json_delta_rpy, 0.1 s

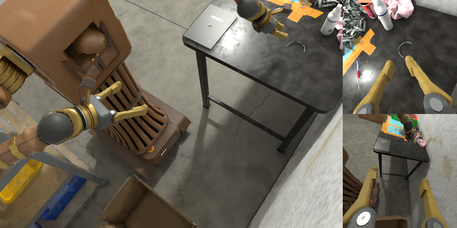R 412 -71 1070, 13 84 -53, 99 -14 3, 100. L 590 510 847, 46 46 -76, 71 -71 1, 28. Camera 791 -197 1681, -37 23 -90, 78 60 -17

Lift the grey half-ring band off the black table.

{"left": {"position": {"x": 2.9, "y": 2.9, "z": -8.0}}}
